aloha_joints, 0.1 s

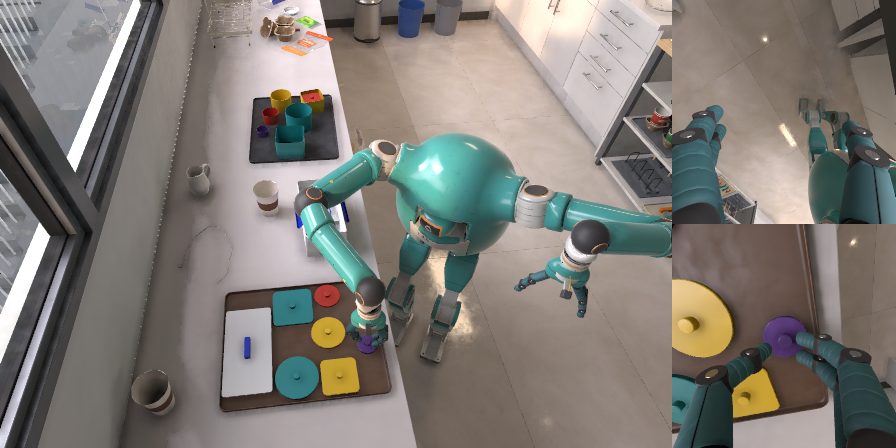R joints 121 47 -87 83 101 -82 -50, 562 -70 872, 0 1 -100, -36 93 1, 26, tips 0 -22 146, 12 21 147, -12 21 147. L joints 127 104 -66 121 -58 108 -38, 362 325 1064, 0 0 -100, 0 -100 0, 126, tips 0 75 145, 12 -74 147, -12 -74 147. Torso joints 382. Base. Camera 1136 113 2025, -60 -29 -75, -43 90 0
[2.215, 1.816, -1.145, 2.110, -1.015, 1.882, -0.665, 1.00, 0.000, 0.075, 0.145, 0.012, -0.074, 0.147, -0.012, -0.074, 0.147, 2.103, 0.822, -1.513, 1.456, 1.771, -1.431, -0.872, 0.21, 0.000, -0.022, 0.146, 0.012, 0.021, 0.147, -0.012, 0.021, 0.147, 0.382, 0.000, 0.000, 0.000]

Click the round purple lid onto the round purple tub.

[2.215, 1.816, -1.145, 2.110, -1.015, 1.883, -0.665, 1.00, 0.000, 0.075, 0.145, 0.012, -0.074, 0.147, -0.012, -0.074, 0.147, 2.084, 0.821, -1.516, 1.465, 1.758, -1.417, -0.867, 0.21, 0.000, -0.022, 0.146, 0.012, 0.021, 0.147, -0.012, 0.021, 0.147, 0.382, 0.000, 0.000, 0.000]
